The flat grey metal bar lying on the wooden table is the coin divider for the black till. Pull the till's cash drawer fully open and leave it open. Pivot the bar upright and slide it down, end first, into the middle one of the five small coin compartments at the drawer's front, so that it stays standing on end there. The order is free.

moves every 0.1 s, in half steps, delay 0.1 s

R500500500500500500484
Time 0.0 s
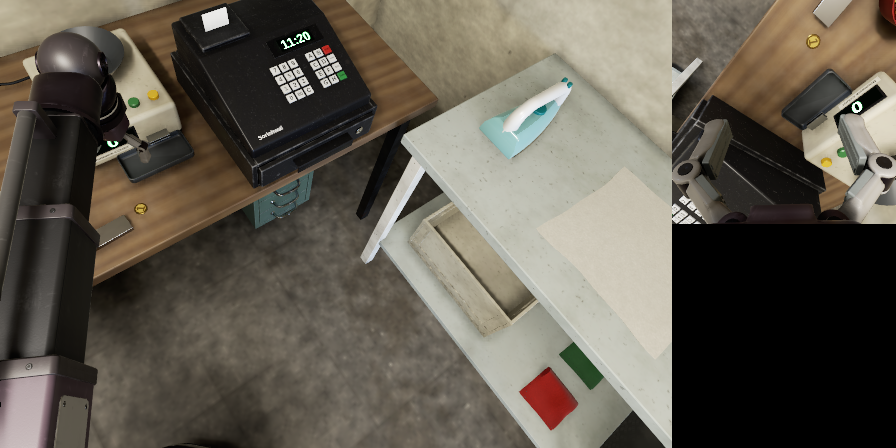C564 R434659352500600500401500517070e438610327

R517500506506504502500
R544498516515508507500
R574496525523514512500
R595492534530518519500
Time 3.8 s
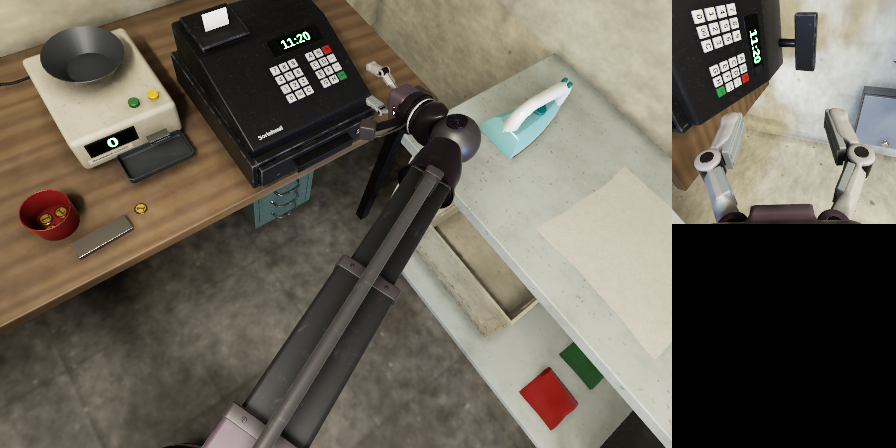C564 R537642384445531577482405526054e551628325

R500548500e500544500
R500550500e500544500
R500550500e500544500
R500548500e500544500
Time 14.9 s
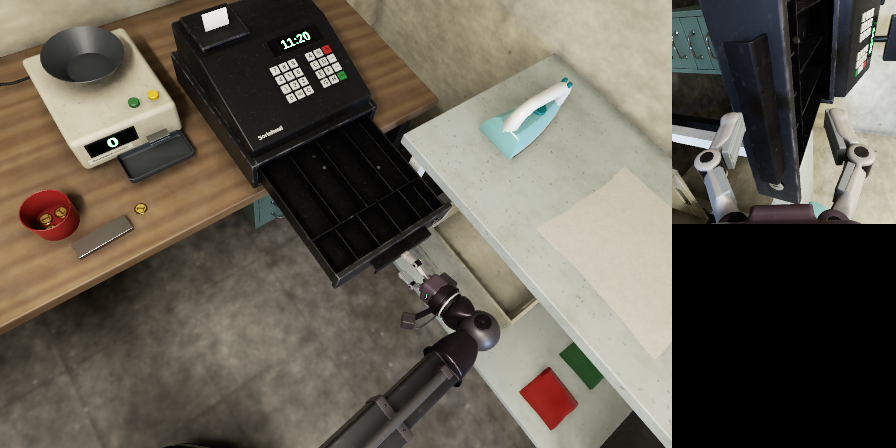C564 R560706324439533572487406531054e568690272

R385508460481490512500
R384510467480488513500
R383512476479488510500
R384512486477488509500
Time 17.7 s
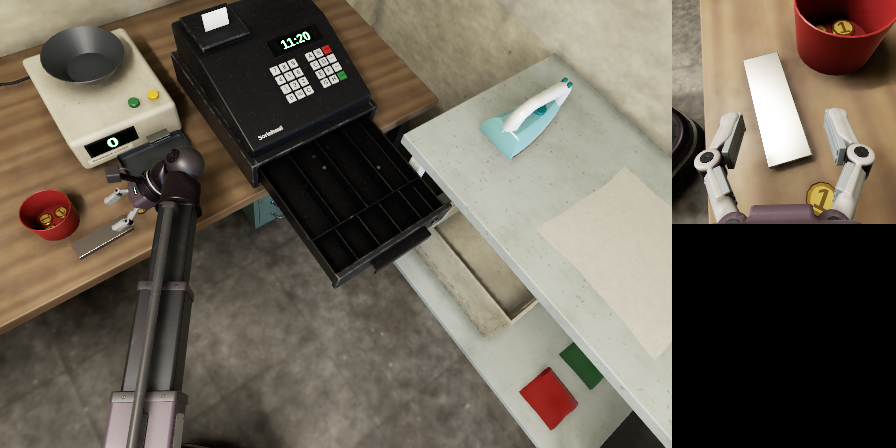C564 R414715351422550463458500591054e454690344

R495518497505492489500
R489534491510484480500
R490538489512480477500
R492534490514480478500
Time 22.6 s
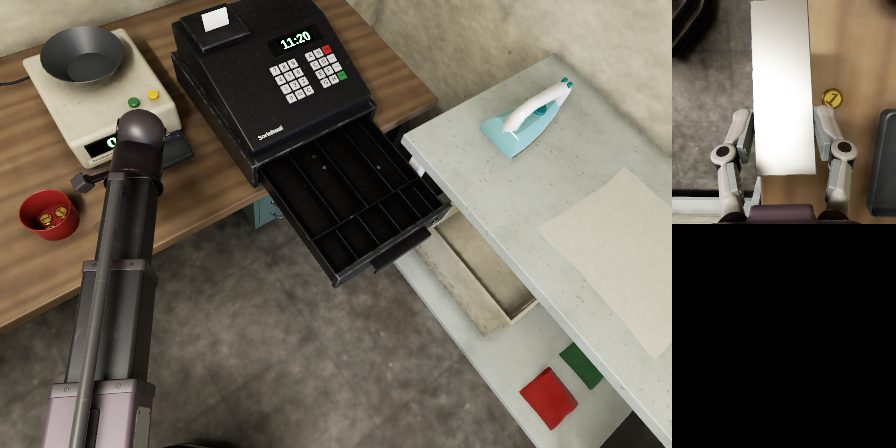C564 R432699349476595481438500579039e446653333

R602508500537502453500
R602496500537502453500
R602484500535502451500
R600474502535502451500
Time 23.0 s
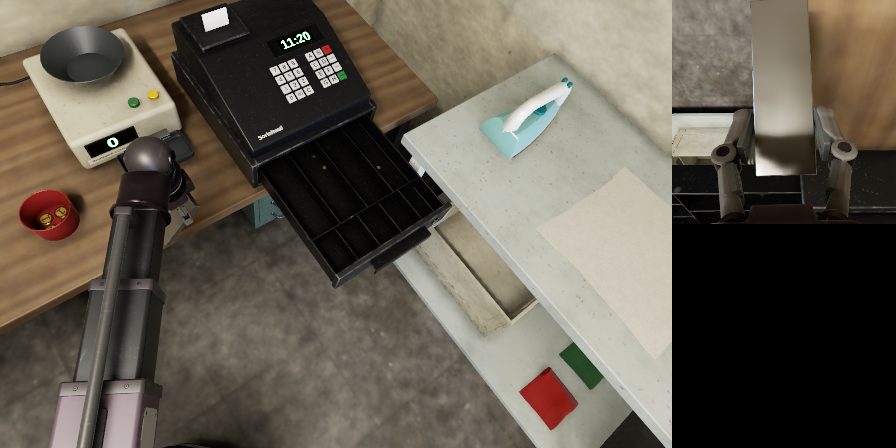C564 R457701349515598511439500579039e452653317

R600464499534502453500
R603456499532502457500
R604452500531502458500
R609450500529500462500
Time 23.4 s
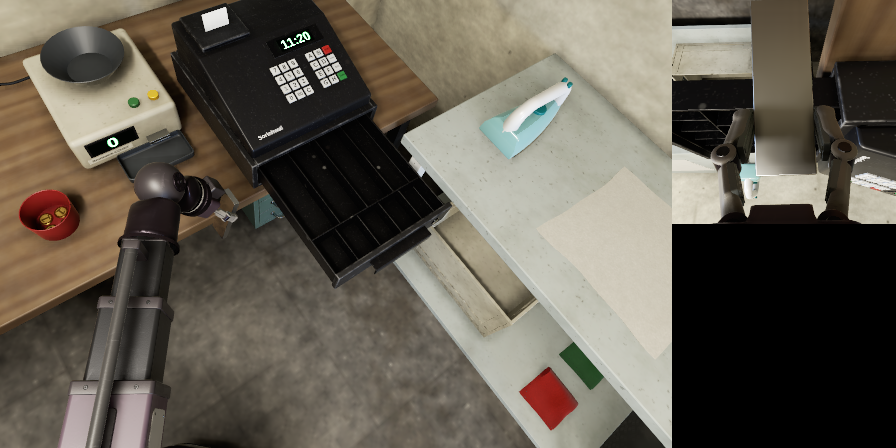C564 R476694349543585531440501580039e456653309

R613452501524502466500
R617456503520502472500
R619464507516502479500
R623476507511502486500
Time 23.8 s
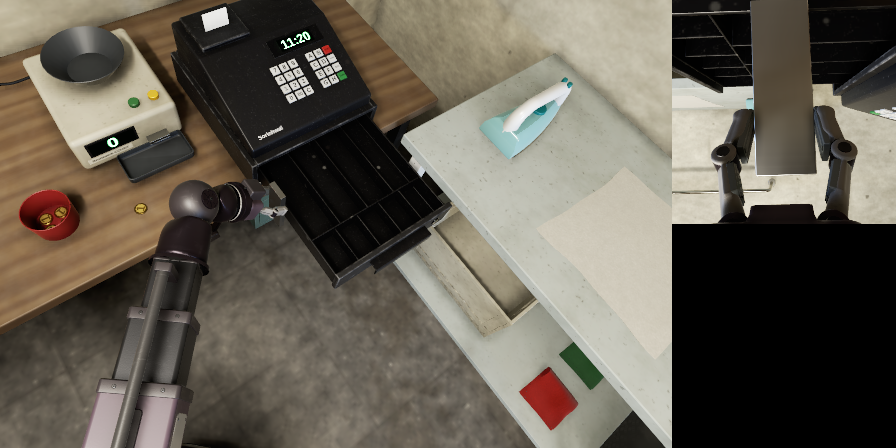C564 R501685349562565545441501580039e469653303

R624486510
R623498512500502500500
R623508512497502505500
R616514512496502507500
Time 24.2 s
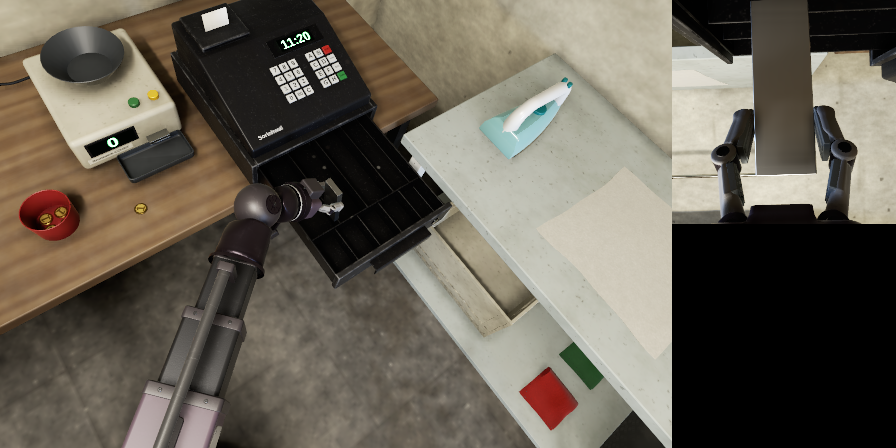C564 R531682352565560546442501581039e496653305

R604514511495502508500
R585512511495500508500
R564508507496500507500
R536504504
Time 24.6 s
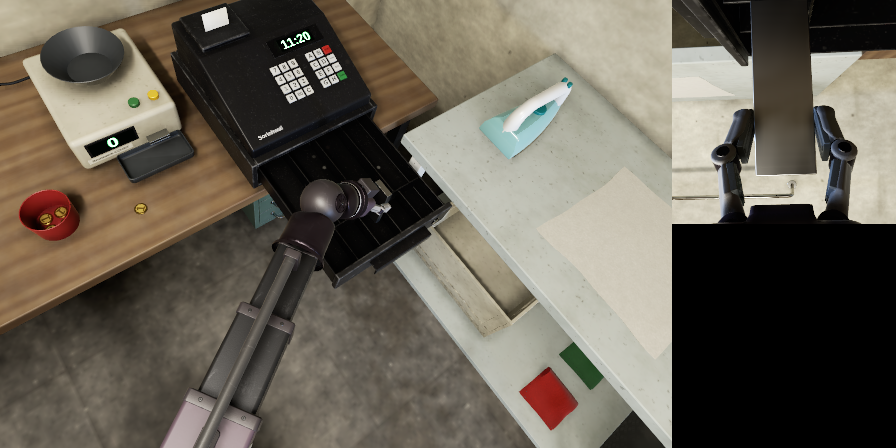C564 R552685354562565544442501581039e514653310

hold
hold
hold
R500502500
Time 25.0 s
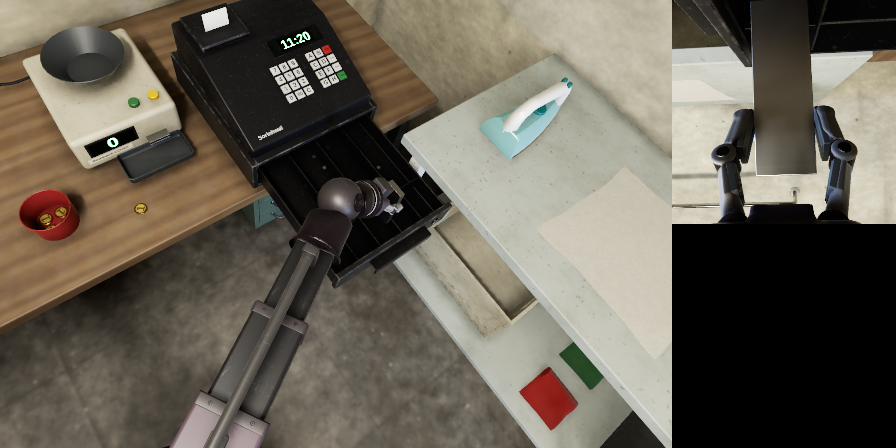C564 R555685354562566543442501582039e515653310

R500510500e498512499
R500524500e498526499
R500540500e500536500
R500552500e502544501
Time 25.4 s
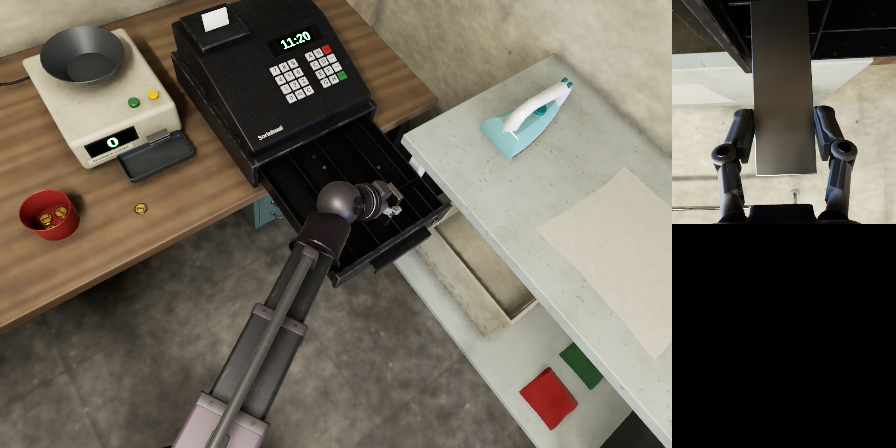C564 R555690354561566543442500582039e515658310

R500554500e503544502
R500552500e502544501
R498548499e500544500
R498538499e497544498
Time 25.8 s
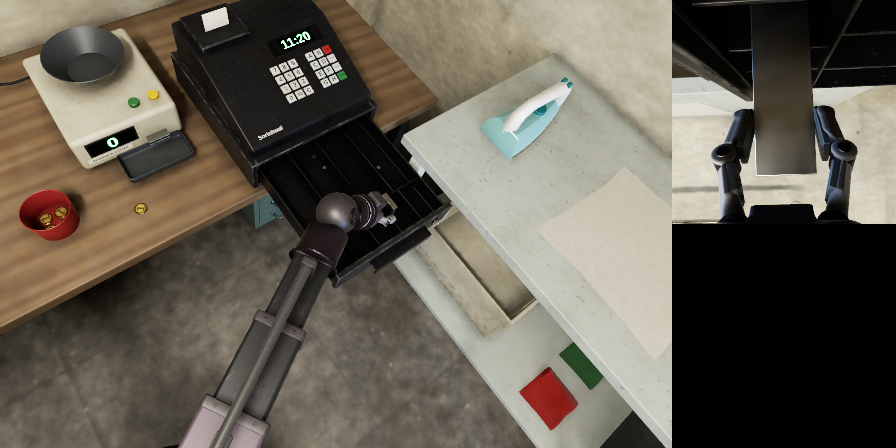C564 R555700354561567543442500582039e516665310

R500522500e497528498
hold
hold
hold
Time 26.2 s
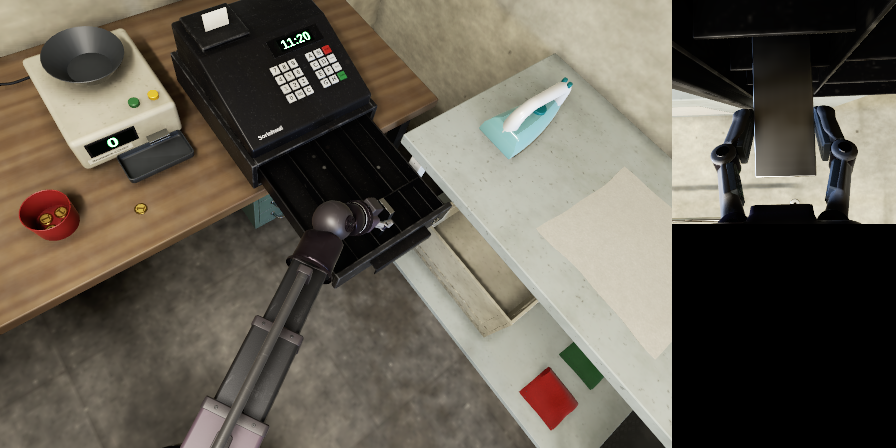C564 R554703354562565544442500581040e515671310

hold
R501502503500500500500
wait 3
R500500500500500500500
hold
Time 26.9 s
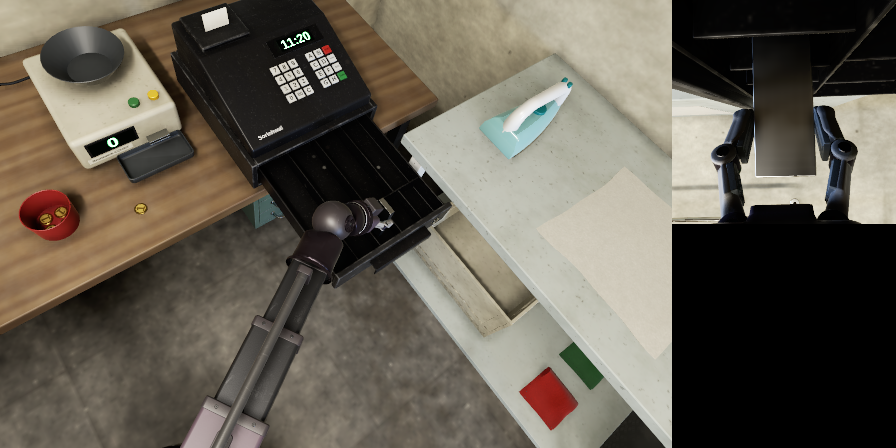C564 R554703354562565544442500581040e514671309

hold
hold
R500500500500500500500
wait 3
R500500500500500500525
hold
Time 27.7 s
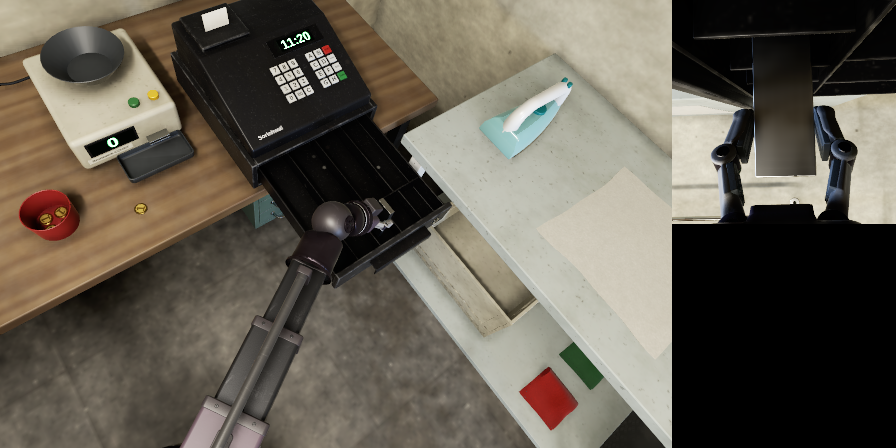C564 R554703354562565544442500581040e514671309

hold
hold
hold
hold
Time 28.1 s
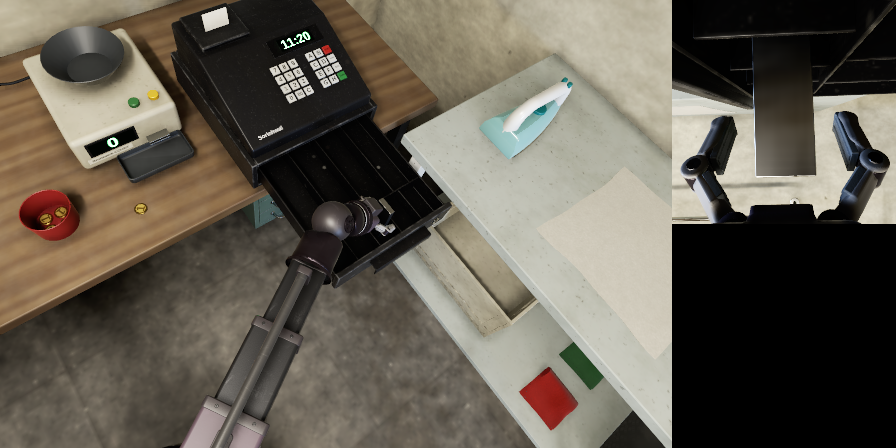C564 R554703354562565544442500581065e514671309

hold
R493496496501500498500
R482490487504500493500
R472482480507500488500
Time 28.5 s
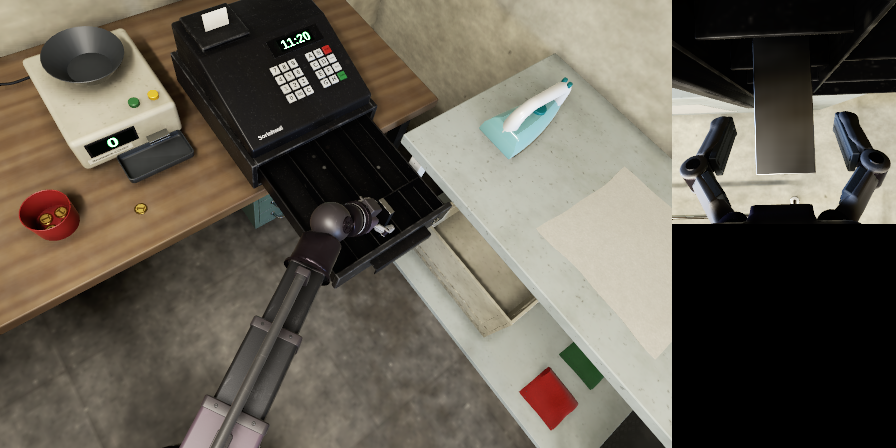C564 R553702353563563545442501581065e514671309

R466476476510500485500
R459476472510500485500
R450476466510500488500
R444478462510500488500
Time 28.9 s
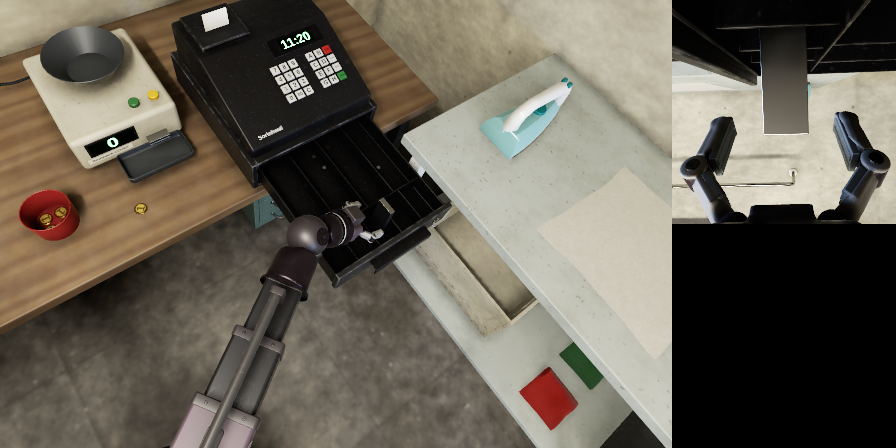C564 R545698347569554549442501581065e504671301

R441478458509500486500
R455484469506500490500
R481492488
R498500499
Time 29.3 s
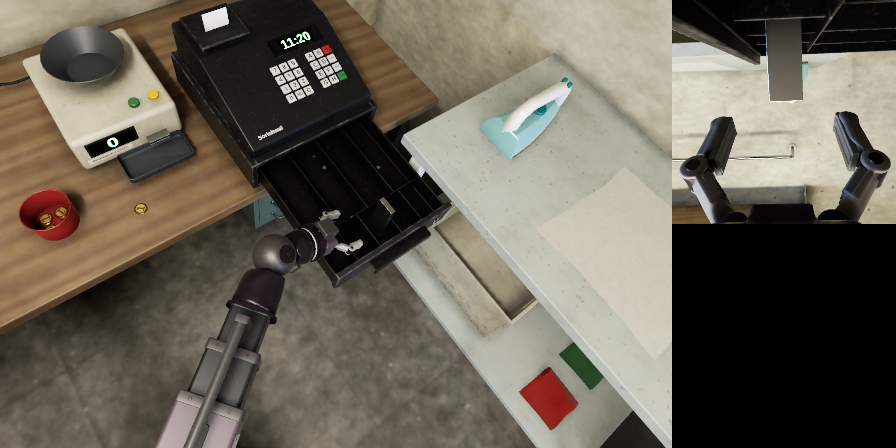C564 R534693340573545551442501582065e492671291

hold
R500500500
hold
hold
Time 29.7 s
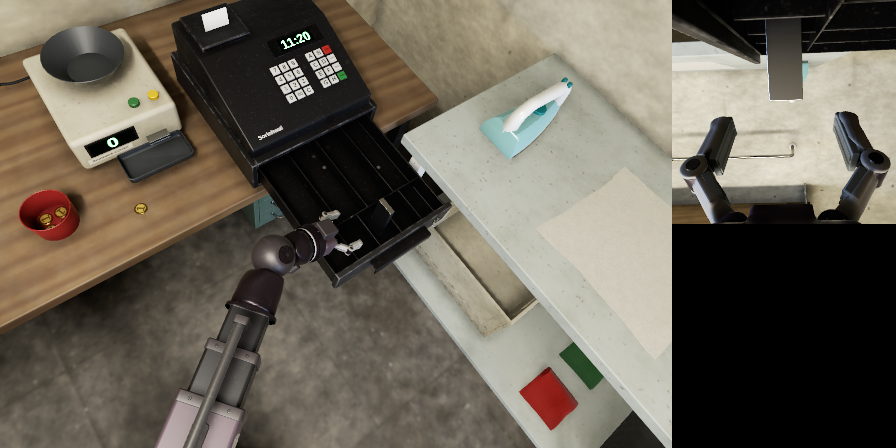C564 R534693340573545551442501582065e492671291

hold
hold
hold
hold
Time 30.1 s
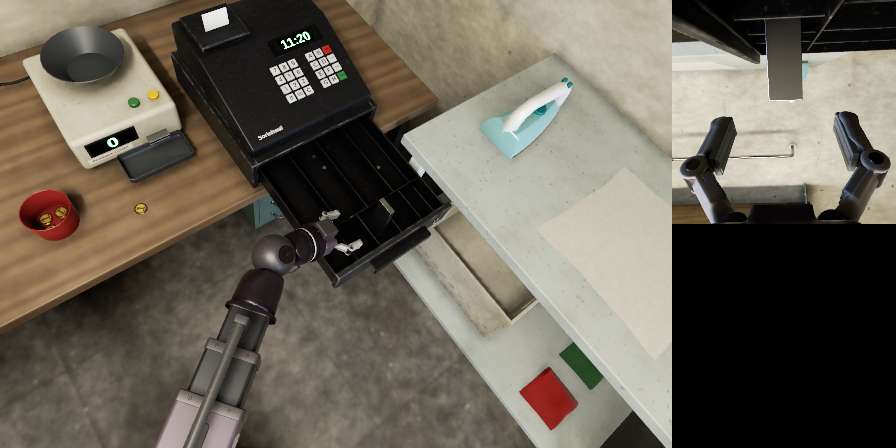C564 R534693340573545551442501582065e492671291

hold
hold
hold
hold
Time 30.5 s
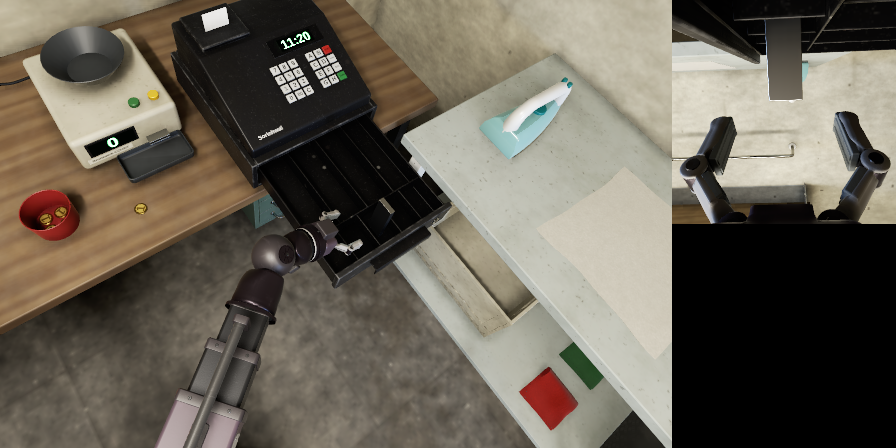C564 R534693340573545551442501582065e492671291

hold
hold
hold
hold
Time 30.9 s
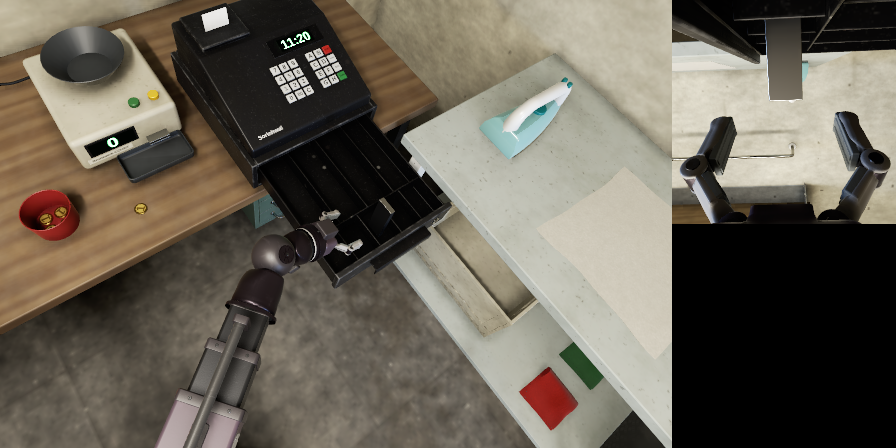C564 R534693340573545551442501582065e492671291

done
